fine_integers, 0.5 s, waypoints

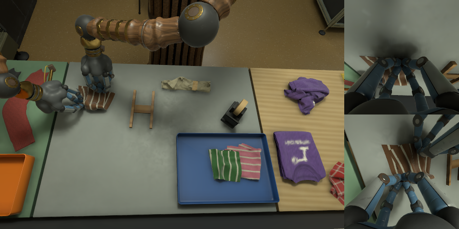R 468 -480 30, -22 39 -90, 80 60 6, 5, tips 0 -11 179, 12 -3 177, 0 13 181, -12 1 180. L 383 -387 23, 34 -4 -94, -65 71 -26, 10, tips 0 15 179, 14 -1 179, 0 -14 179, -16 0 179. Base. Camera 824 -112 800, -37 7 -93, 1 100 7
46788,-47985,3041,-12115,-24523,-3576,461,0,-1073,17926,1153,-323,17733,-22,1348,18099,-1199,139,17971,38292,-38662,2289,-10587,26181,-2330,996,0,1541,17888,1432,-60,17895,2,-1415,17935,-1650,-16,17924,0,0,0

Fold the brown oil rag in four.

46782,-47980,3051,-12108,-24521,-3573,0,0,1438,16188,-1941,-38,15523,-45,-2583,15118,2463,1,15285,37786,-39134,2075,-10589,26176,-2342,0,0,1129,17862,387,-34,17989,-48,-208,17993,-517,-13,17922,-6,-16,-1
